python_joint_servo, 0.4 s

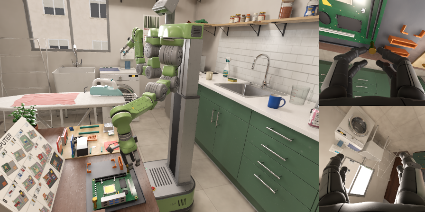R joints 72 -2 79 92 108 162 -12, 221 -631 1254, 24 -75 -62, 74 56 -39, 126, tips 18 -74 147, 18 74 147, -18 74 147, -18 -74 147. L joints 47 0 74 16 38 -123 101, 367 529 823, -17 -6 -98, 27 -96 1, 23, tips 19 19 146, 18 -19 146, -18 -19 146, -18 19 146. Torso joints 700. Base. Camera 475 1273 1381, -28 -90 -34, -96 28 4
right.servo_j([1.262, -0.031, 1.382, 1.605, 1.887, 2.822, -0.202])
right.gripper.move(0.126)
right.move_thumb(0.018, -0.074, 0.147)
right.move_index(0.018, 0.074, 0.147)
right.move_middle(-0.018, 0.074, 0.147)
right.move_ring(-0.018, -0.074, 0.147)
left.servo_j([0.813, 0.008, 1.283, 0.280, 0.667, -2.154, 1.767])
left.gripper.move(0.023)
left.move_thumb(0.019, 0.019, 0.146)
left.move_index(0.018, -0.019, 0.146)
left.move_middle(-0.018, -0.019, 0.146)
left.move_ring(-0.018, 0.019, 0.146)
torso.move(0.700)
base.move(0.000, 0.000, 0.000)

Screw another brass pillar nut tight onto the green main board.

right.servo_j([1.262, -0.032, 1.377, 1.610, 1.888, 2.820, -0.200])
left.servo_j([0.862, -0.002, 1.299, 0.269, 0.810, -2.150, 2.641])
left.move_middle(-0.018, -0.019, 0.147)
left.move_ring(-0.018, 0.018, 0.146)
torso.move(0.701)
